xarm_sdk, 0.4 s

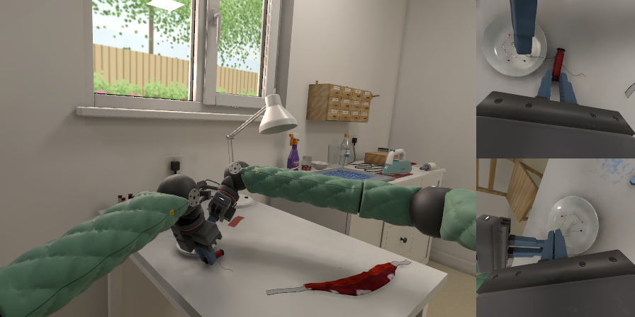R 903 -290 41, -10 67 -74, 66 -51 -55, 1. L 835 -265 22, 13 -48 -87, -97 -26 0, 16. Camera 281 131 380, 75 -64 -16, -64 -76 6
right.set_servo_cartesian([903.0, -290.2, 40.9, -143.3, -22.9, 36.2])
right.set_gripper_position(8)
left.set_servo_cartesian([834.6, -264.6, 22.0, 179.8, -29.8, -75.0])
left.set_gripper_position(123)

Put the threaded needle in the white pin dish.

right.set_servo_cartesian([907.2, -284.9, 28.5, -143.9, -22.5, 37.8])
right.set_gripper_position(2)
left.set_servo_cartesian([840.0, -263.4, 17.2, 180.0, -29.9, -75.0])
left.set_gripper_position(0)
